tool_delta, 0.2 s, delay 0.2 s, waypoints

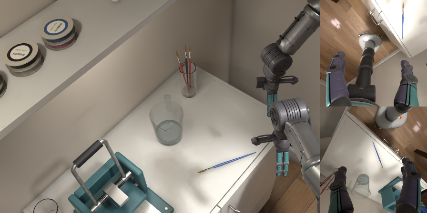R 223 887 676, 0 100 0, 4 0 -100, 83, tips 0 -50 96, 8 49 97, -8 49 97. L 199 824 457, 0 100 0, -4 0 100, 83, tips 0 50 96, 8 -49 97, -8 -49 97. Camera 2005, -8 79 60, 99 10 0

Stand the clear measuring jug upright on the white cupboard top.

R500500541500500500500 L500500541
